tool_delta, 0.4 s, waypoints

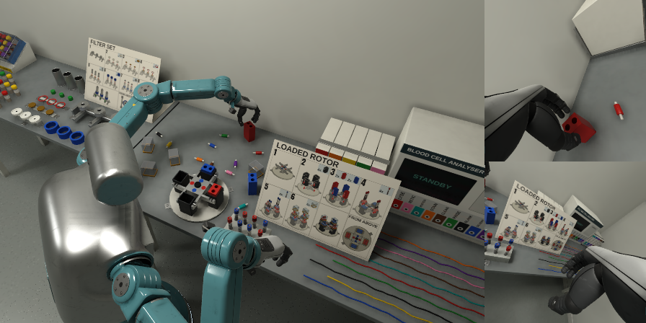R 54 781 382, 0 100 0, 89 0 46, 51, tips 15 14 124, 21 79 125, 4 80 125. L 25 978 1128, -1 100 -1, -89 -1 -46, 43, tips 15 -18 124, 21 -76 126, 4 -76 126. Base. Camera 1092, 0 74 68, 100 0 0

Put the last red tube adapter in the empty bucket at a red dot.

R500500500500500500499t500500500i500500500m500500500 L490485501501500493501t500500500i500500500m500501500 B500500500
